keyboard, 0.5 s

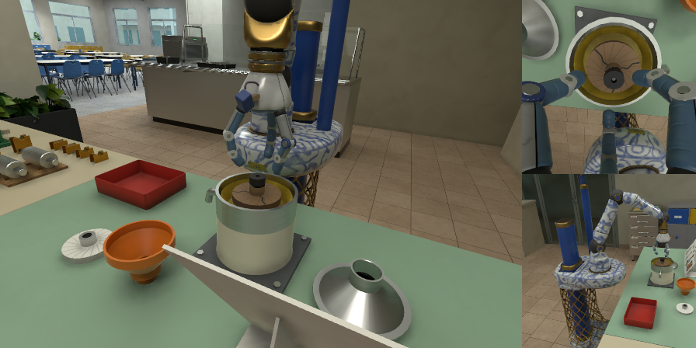R 9 184 467, 0 100 -1, -66 0 75, 62, tips 0 -39 146, 34 20 147, -34 19 146. Base. Camera 400, 2 42 91, 100 -4 0

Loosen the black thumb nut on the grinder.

> a6 f31 w4 e48 x1
